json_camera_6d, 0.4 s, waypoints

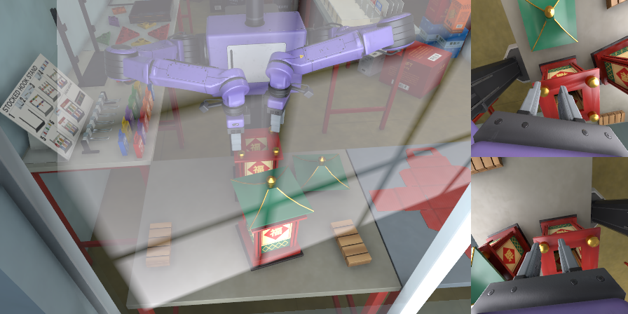R 1 -48 1102, 4 72 69, -7 -69 72, 36. L 139 -109 1159, 3 72 69, -37 65 -66, 36. Base. Camera 971, -4 -72 -69
{"right": {"position": [0.001, -0.048, 1.102], "rotation": [-0.997, 0.078, -0.022, -0.070, -0.690, 0.720], "gripper": 0.036}, "left": {"position": [0.139, -0.109, 1.159], "rotation": [0.930, 0.231, -0.286, -0.367, 0.653, -0.663], "gripper": 0.036}, "base": [0.000, 0.000, 0.000]}

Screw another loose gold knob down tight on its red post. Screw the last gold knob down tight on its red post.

{"right": {"position": [-0.005, -0.100, 1.154], "rotation": [-0.660, 0.541, -0.521, -0.750, -0.442, 0.492], "gripper": 0.036}, "left": {"position": [0.145, -0.060, 1.104], "rotation": [0.897, -0.327, 0.297, 0.441, 0.610, -0.659], "gripper": 0.036}, "base": [0.000, 0.000, 0.000]}
